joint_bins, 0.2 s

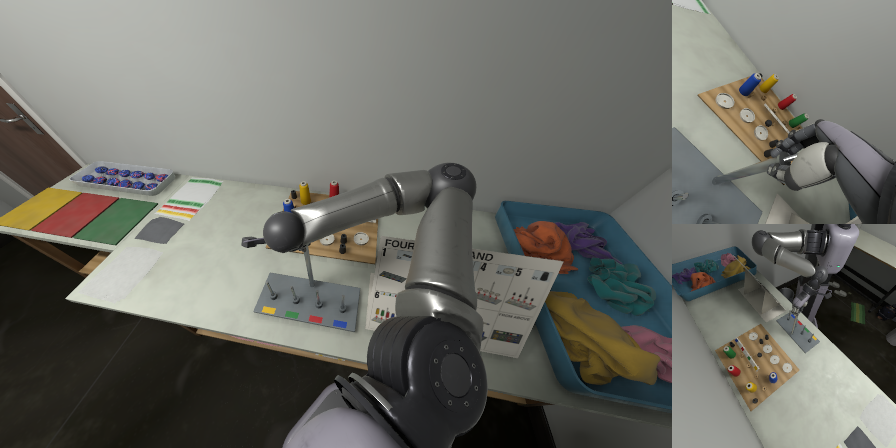R joints 116 70 63 136 61 101 -61, 404 -243 242, 1 -1 -100, 56 -83 1, 6, tips 11 29 104, 19 47 104, 4 49 104, -9 36 47. Torso joints 825. Base. Head -45 49. Camera 104 -58 715, 46 -47 -75, -71 -70 0

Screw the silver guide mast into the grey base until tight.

128 128 128 128 128 128 128 0 128 128 128 128 128 128 128 128 128 128 128 128 128 128 128 128 128 128
